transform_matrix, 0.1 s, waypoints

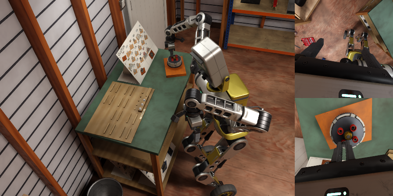R 111 -618 128, -1 2 -100, 20 98 2, 11. L 283 287 466, 0 0 -100, 0 -100 0, 110. Base. Camera 550 981 1527, -9 -66 -75, -97 24 -10
right matrix: -0.980 0.199 -0.013 0.111 0.198 0.980 0.024 -0.618 0.018 0.021 -1.000 0.128; gripper: 0.011
left matrix: 1.000 0.000 0.001 0.283 0.000 -1.000 0.001 0.287 0.001 -0.001 -1.000 0.466; gripper: 0.110
base: 0.000 0.000 0.000

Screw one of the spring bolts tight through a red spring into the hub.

right matrix: -0.983 0.183 -0.008 0.113 0.183 0.983 0.026 -0.618 0.013 0.024 -1.000 0.128; gripper: 0.016
left matrix: 1.000 0.000 0.000 0.283 0.000 -1.000 0.001 0.287 0.000 -0.001 -1.000 0.466
